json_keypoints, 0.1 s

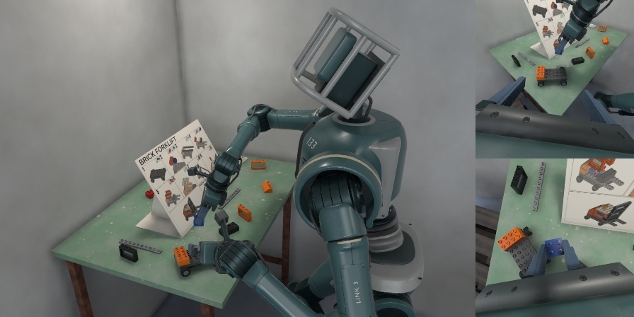R 466 -13 102, 43 11 -90, 25 -97 0, 31. L 336 206 172, 51 -70 -49, -85 -48 -20, 110. Base. Camera 40 964 802, 26 -87 -43, -96 -28 -3
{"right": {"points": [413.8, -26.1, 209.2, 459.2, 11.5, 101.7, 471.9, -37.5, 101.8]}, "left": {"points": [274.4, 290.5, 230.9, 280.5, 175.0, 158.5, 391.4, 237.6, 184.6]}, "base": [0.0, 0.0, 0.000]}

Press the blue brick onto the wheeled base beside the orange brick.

{"right": {"points": [411.1, 4.0, 211.2, 455.8, 35.5, 103.9, 464.0, 17.1, 103.8]}, "left": {"points": [274.6, 290.7, 230.8, 280.7, 175.1, 158.5, 391.6, 237.8, 184.5]}, "base": [0.1, -0.2, 0.000]}
